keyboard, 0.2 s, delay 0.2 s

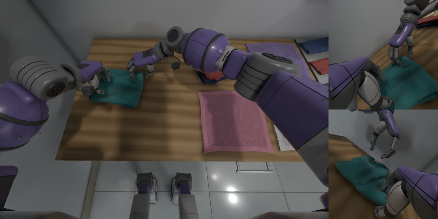R -108 479 379, -29 96 -2, -95 -29 -7, 40, tips 15 19 124, 21 74 125, 4 74 125, -13 75 122. L -223 416 287, 1 100 6, -15 7 -99, 39, tips 14 -20 124, 21 -74 125, 4 -74 126, -13 -74 121. Base. Head 0 66. Camera 1262, 0 91 41, 100 0 0

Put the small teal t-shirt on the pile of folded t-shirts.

R> z3 thumb 0 1 1 L> d13 f2 s3 q7
